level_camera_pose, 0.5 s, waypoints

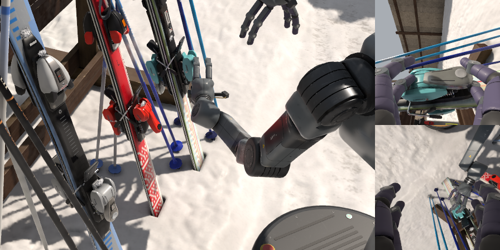R 332 881 1543, 0 100 0, -88 0 -47, 151, tips 22 -87 176, 22 87 176, -22 87 176, -22 -87 176. L 136 1163 1687, -3 8 100, 1 100 -8, 94, tips 22 56 176, 22 -56 176, -22 -59 175, -22 63 176. Camera 1630, 5 64 77, 100 -8 0
R583720636500600500412500453151t500500500i500500500m500500500r500500500 L534791672497508600501600492094t500500500i500500500m500500500r500500500

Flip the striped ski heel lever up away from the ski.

L534789672497514599518597487090t500499500i500501500m500505501r500491501
